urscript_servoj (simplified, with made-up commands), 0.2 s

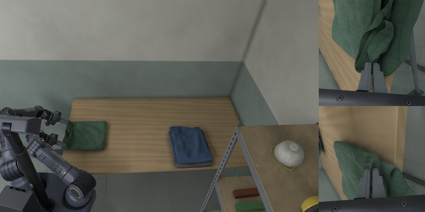R joints -71 96 -35 52 -14 87 39, 428 127 47, 28 -75 -60, -21 56 -80, 2. L joints 29 61 16 68 27 50 -22, 630 203 47, 28 -75 -60, -21 56 -80, 2. Torso joints 518. Base. Camera -584 -649 1603, 71 9 -70, 20 -98 8
right: servoj([-1.2326, 1.6683, -0.6173, 0.9028, -0.2455, 1.5186, 0.6757])
right: rq_move(250)
left: servoj([0.4978, 1.0651, 0.2719, 1.1876, 0.4775, 0.8707, -0.3770])
left: rq_move(250)
set_torso([0.518])
set_base([0.000, 0.000, 0.0000])

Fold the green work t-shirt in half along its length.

right: servoj([-1.2153, 1.7156, -0.5898, 0.8306, -0.2860, 1.5743, 0.6990])
right: rq_move(246)
left: servoj([0.5417, 1.0943, 0.3011, 1.1793, 0.4974, 0.8803, -0.4271])
left: rq_move(253)
set_torso([0.519])
set_base([0.000, 0.000, 0.0001])
